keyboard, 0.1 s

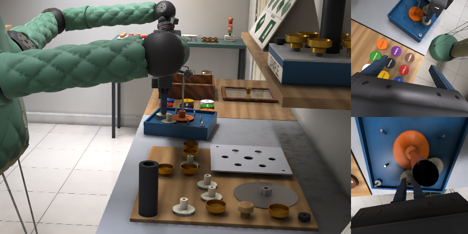R -27 477 1790, 0 100 0, 8 0 -100, 16. L -18 346 2052, 9 87 -48, -98 0 -19, 110. Base. Camera 547, 1 27 96, 100 -3 0

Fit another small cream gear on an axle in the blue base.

R> f1 x16
